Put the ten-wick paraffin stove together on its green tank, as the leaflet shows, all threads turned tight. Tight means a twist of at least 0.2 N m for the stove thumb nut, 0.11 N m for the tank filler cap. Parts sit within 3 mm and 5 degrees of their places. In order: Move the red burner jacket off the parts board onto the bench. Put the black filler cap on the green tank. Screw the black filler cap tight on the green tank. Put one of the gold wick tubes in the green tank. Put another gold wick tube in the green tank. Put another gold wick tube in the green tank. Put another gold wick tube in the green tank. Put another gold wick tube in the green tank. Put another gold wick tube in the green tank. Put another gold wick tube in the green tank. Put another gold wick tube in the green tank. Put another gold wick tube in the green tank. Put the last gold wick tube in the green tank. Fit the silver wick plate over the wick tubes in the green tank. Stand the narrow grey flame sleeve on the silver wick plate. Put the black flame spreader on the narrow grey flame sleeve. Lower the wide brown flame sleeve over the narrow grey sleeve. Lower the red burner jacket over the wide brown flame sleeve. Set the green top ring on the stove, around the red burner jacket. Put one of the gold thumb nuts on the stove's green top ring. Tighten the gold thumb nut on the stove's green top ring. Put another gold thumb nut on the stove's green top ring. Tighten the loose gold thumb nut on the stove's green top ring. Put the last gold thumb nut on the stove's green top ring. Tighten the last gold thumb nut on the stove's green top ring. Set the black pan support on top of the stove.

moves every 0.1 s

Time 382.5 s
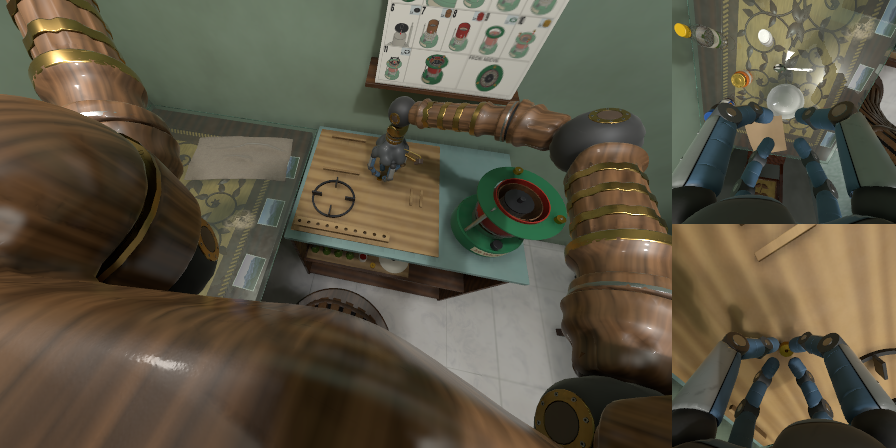C565 R551686393500600500401500489027t500477679i523500678m500523679r477500679e613574320 L328587292499600500569500572050t500535679i535500678m500466679r465500679e404522361

R494507501501491500500
R498505500501496500500
hold
R501499498500500500500
hold
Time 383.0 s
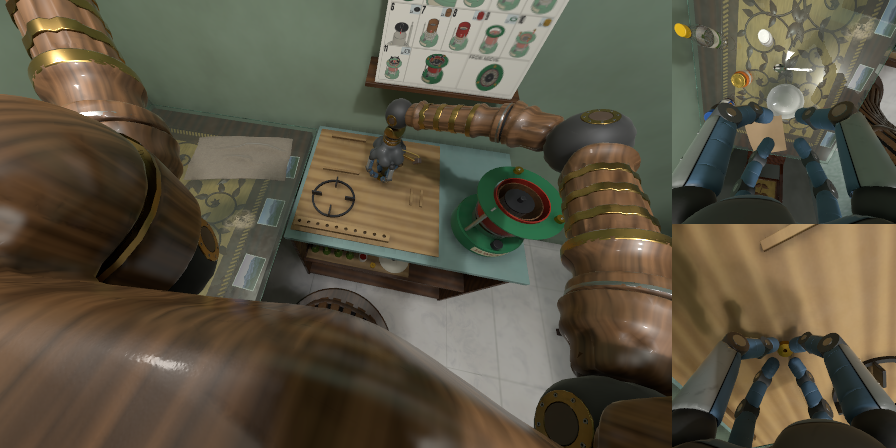C565 R549688394500600500402500481027t500477679i523500678m500523679r477500679e612575321 L328586292499600500569500572050t500535679i535500678m500466679r465500679e404522361

hold
R498504498t500497500i503500500m500503500r497500500
R497509498t500494500i507500500m500507500r493500500
R498510498m500506500
